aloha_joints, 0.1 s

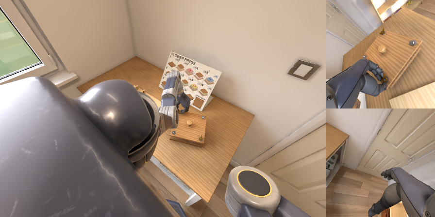R joints -46 68 81 127 -41 -98 -67, 421 -256 1134, 0 0 -100, 100 0 0, 96, tips 15 -12 123, 21 106 124, 4 106 125, -13 107 122, -28 104 102. L joints 37 49 19 33 8 -92 -116, 470 491 888, -8 18 -98, -39 90 20, 14, tips 18 -31 125, 23 -62 125, 6 -59 124, -10 -41 65, -21 -39 59. Torso joints 730. Base. Head 58 50. Camera 76 67 1587, 34 54 -77, 85 -53 0
[0.649, 0.863, 0.340, 0.581, 0.148, -1.611, -2.022, 0.15, 0.018, -0.031, 0.125, 0.023, -0.062, 0.125, 0.006, -0.059, 0.124, -0.010, -0.041, 0.065, -0.021, -0.039, 0.059, -0.808, 1.185, 1.409, 2.211, -0.710, -1.713, -1.170, 1.00, 0.015, -0.012, 0.123, 0.021, 0.106, 0.124, 0.004, 0.106, 0.125, -0.013, 0.107, 0.122, -0.028, 0.104, 0.102, 0.730, 0.000, 0.000, 0.000, 1.010, 0.873]

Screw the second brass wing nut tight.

[0.656, 0.886, 0.316, 0.533, 0.143, -1.624, -2.101, 0.00, 0.014, -0.040, 0.122, 0.023, -0.056, 0.124, 0.006, -0.057, 0.124, -0.010, -0.041, 0.062, -0.020, -0.039, 0.056, -0.808, 1.185, 1.408, 2.214, -0.711, -1.715, -1.172, 1.00, 0.015, -0.012, 0.123, 0.021, 0.106, 0.124, 0.004, 0.106, 0.125, -0.013, 0.107, 0.122, -0.028, 0.104, 0.102, 0.730, 0.000, 0.000, 0.000, 1.010, 0.873]
